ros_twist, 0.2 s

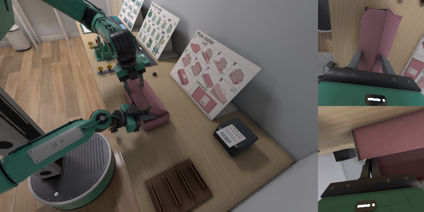R 544 -245 80, 95 12 -30, -11 99 5, 6. L 507 -114 140, 17 5 -98, 97 15 17, 55. Base. Camera 421 -621 569, 26 63 -74, 94 -32 5

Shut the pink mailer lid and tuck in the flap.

right_twist: {linear: {x: 0.000, y: 0.000, z: 0.000}, angular: {x: 0.00, y: 0.00, z: 0.00}}
right_gripper: {position: 0.021}
left_twist: {linear: {x: 0.003, y: -0.013, z: -0.021}, angular: {x: 0.00, y: 0.00, z: 0.00}}
left_gripper: {position: 0.055}
cmd_vel: {linear: {x: 0.000, y: 0.000}, angular: {z: 0.00}}
